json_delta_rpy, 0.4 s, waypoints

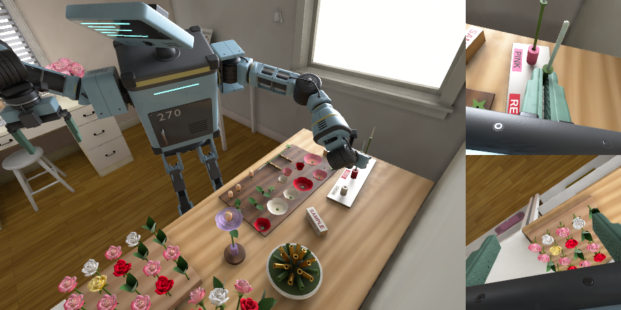R 320 -383 432, 0 0 -100, 0 100 0, 110. L 498 606 134, -29 82 -50, 94 34 0, 4. Base. Camera 1011 -84 780, -74 23 -63, 37 93 -9

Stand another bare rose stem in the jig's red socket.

{"right": {"position": {"x": -0.2, "y": 0.3, "z": 0.2}}, "left": {"position": {"x": -0.2, "y": 0.4, "z": -8.4}, "grip": 0.00}, "base": {"forward": -0.1, "left": -0.1, "turn_left": 0.0}}
